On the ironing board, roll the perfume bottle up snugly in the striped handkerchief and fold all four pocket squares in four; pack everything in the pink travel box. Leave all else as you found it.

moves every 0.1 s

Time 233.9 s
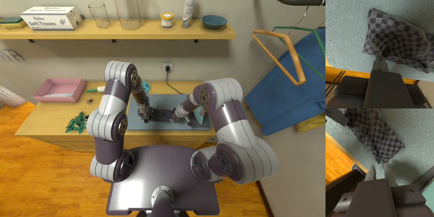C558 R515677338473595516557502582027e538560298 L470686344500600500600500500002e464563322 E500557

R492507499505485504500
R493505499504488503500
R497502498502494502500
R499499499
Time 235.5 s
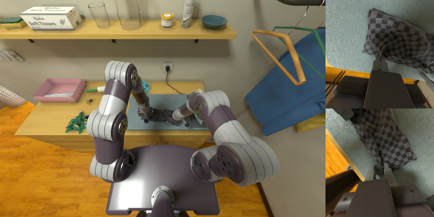C558 R510688340467593517545500589027e537573298 L470686344500600500600500500002e465563322 E500557

hold
R500499499500500500491
hold
hold
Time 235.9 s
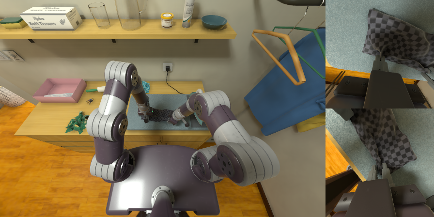C558 R510688340467593517545500589018e537573298 L470686344500600500600500500002e465563322 E500557

hold
R500499499500500500492
hold
hold
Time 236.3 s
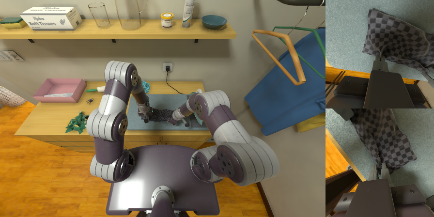C558 R510688340467593517545500589013e537573298 L470686344500600500600500500002e465563322 E500557

R500499499501500500493
R500499499501500500493
R500499499500500500494
R500499499500500500494
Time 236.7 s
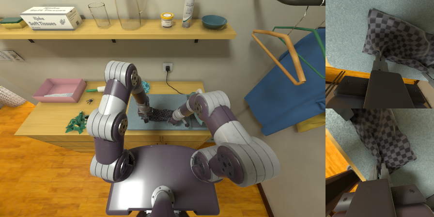C558 R510688340467593517545500589012e537573298 L470686344500600500600500500002e465563322 E500557

R500500499500500500494
hold
hold
hold
R501493505499498498500 L500493502
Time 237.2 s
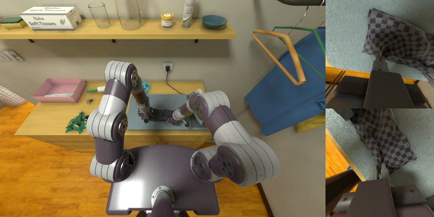C558 R510687340467593517545500589012e537573298 L470686344500600500600500500002e465563322 E500557

R501488510498496497500 L501487505
R501487513498494496500 L501485507
R502487513499494496500e495485521 L500486508e499496496
R502488513499495495500 L500487508
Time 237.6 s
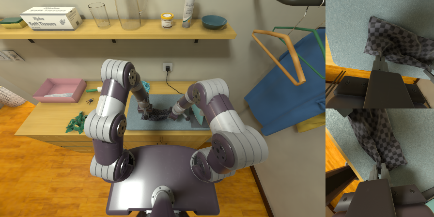C558 R511682346471595512538500593012e536567305 L470681348500600500600500500002e464560320 E500557

R501489513498495495500 L501487509
R501489514498494495500 L501487510
R502489515499494495500 L500487511
R502490515499495495500 L500487513
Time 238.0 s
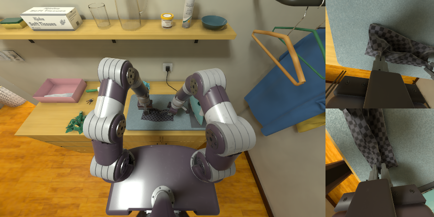C558 R512678352477597507529500596012e534563312 L470676353500600500600500500002e463558318 E500557

R501490515499495495500 L501487514
R501491515499494495500 L501488514
R502492516499494495500 L500489514
R502493515499494495500 L500491514
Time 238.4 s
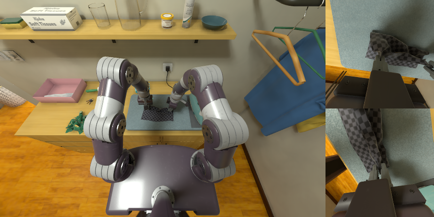C558 R512675359484599503521500598012e532563316 L471671359500600500600500500002e462557318 E500557

R502494515499495494500 L500492514
R501496515500495495500 L500494513
R501498514500495496500 L500496513
R501498513500495496500 L500496512
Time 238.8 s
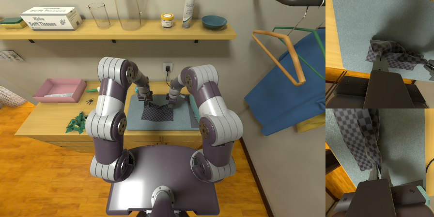C558 R513673366491600501513500599012e531565319 L471669365500600500600500500002e462559320 E500557

R501497514500496496500 L500496512
R501498513500496496500 L500497512
R501498513500495496500 L500498512
R501498513500495495500 L500498512
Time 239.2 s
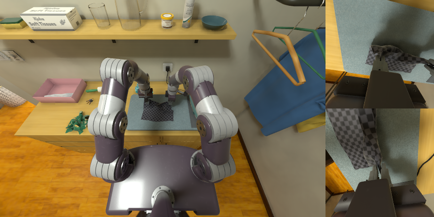C558 R513673372497600500507500600012e529568322 L471668371500600500600500500002e462561322 E500557

R501498512500496496500 L500498511
R501499507 L500499506
R501499502501499499500
hold
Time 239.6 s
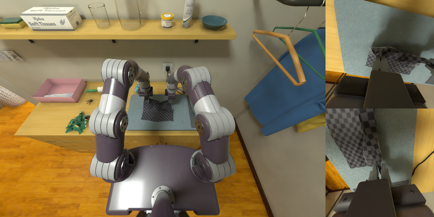C558 R513673375500600500503500600012e528570323 L471668373500600500600500500002e462562323 E500557

hold
hold
hold
R500500505500499500500 L501500505
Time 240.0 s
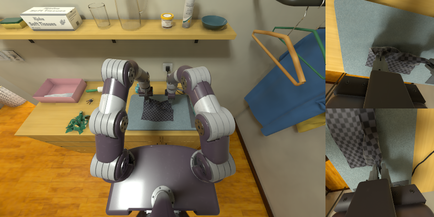C558 R513673375500600500503500600012e528570324 L471668374500600500600500500002e462562324 E500557

R500501510 L501501510
R501503512500499500500 L500503511
R501504512500498500500 L500503511
R501504511 L501503511
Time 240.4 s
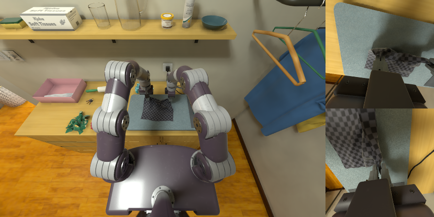C558 R513674380500600499501501600012e528574326 L471669379500600500600500500002e462566326 E500557

R501505509500499500500 L501504510
R501506509 L501505509
R501508509 L500506510
R501510508 L500506510
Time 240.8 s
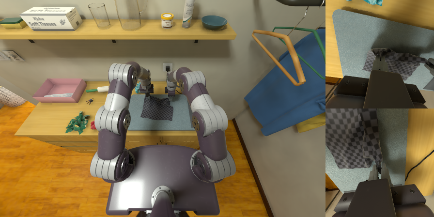C558 R514678385500600499500501600012e528579330 L471672383500600500600500500002e462570329 E500557

R500512508 L500507509
R500512507 L501507508
R501512506 L501507507
R501511505 L501506506
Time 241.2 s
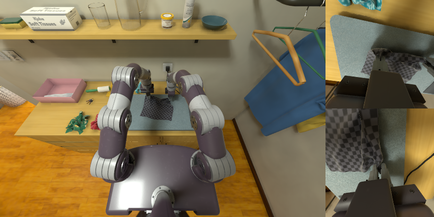C558 R514683388500600499500501600012e528586332 L471676387500600500600500500002e462575332 E500557

R500510504 L500505504
R500509503 L500504503
R500509502 L500505503
R500509502 L501504502
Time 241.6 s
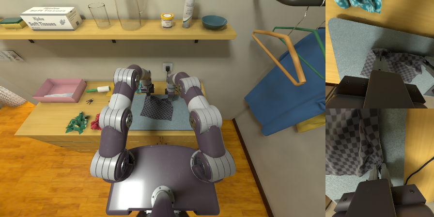C558 R514688390500600499500501600012e528591334 L471678389500600500600500500002e463579334 E500557

R500509502 L501503501
R500505501 L500502500
hold
L500499499
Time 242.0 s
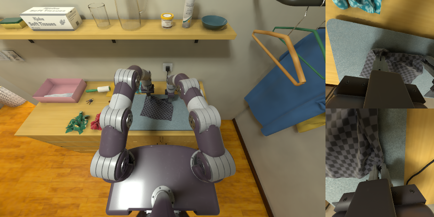C558 R514690390500600499500501600012e528593335 L471679390500600500600500500002e462580334 E500557

hold
R500499499500499500515
R500499500500499500512
R501499501
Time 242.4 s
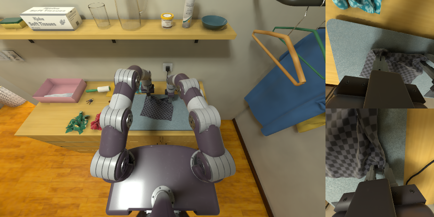C558 R514690391500600499499501600024e528593335 L471679390500600500600500500002e463580334 E500557

R501498501501500500500
R501498502501500501510
R501498502
R501498502500500500500
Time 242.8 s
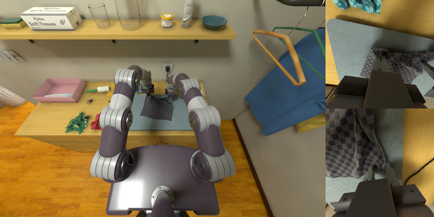C558 R514689392499600500499500600034e528594335 L471679390500600500600500500002e463580334 E500557

R501498502
R500498501
hold
hold
R501499499
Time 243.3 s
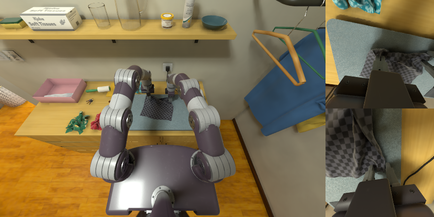C558 R514689393500600500499500600034e528595335 L471679390500600500600500500002e463580334 E500557

hold
hold
hold
R499500499
R499501499
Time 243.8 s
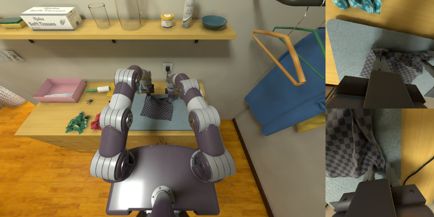C558 R514689393500600500499500600034e528595336 L471679390500600500600500500002e463580334 E500557

hold
R500501498500501500500
R500501498
hold
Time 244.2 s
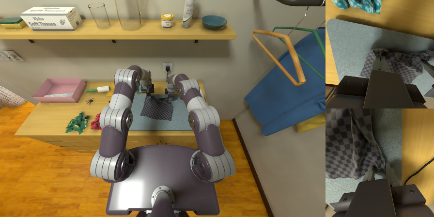C558 R514690393500600500500500600034e528596336 L471679390500600500600500500002e463580334 E500557

R500499499
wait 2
R500500499
hold
R500501499
hold
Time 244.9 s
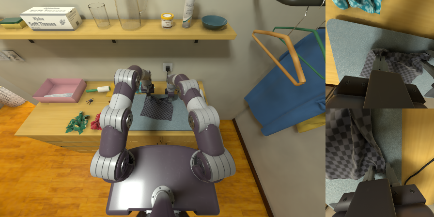C558 R514691393500600500500500600034e528596336 L471679390500600500600500500002e463580334 E500557

hold
R500501499501500500492
hold
hold
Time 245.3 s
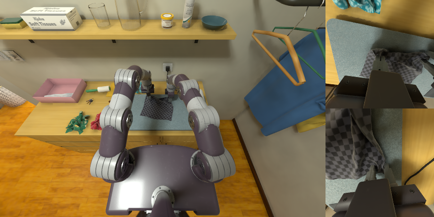C558 R514691393500600500500500600026e528596336 L471679390500600500600500500002e463580334 E500557

R501501499500500500497
hold
hold
R500501499500500500493
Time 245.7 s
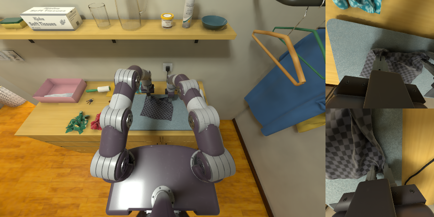C558 R514691393500600500500500600017e528596336 L471679390500600500600500500002e463580334 E500557

hold
R500501500501500500492
hold
R501501499500500500495
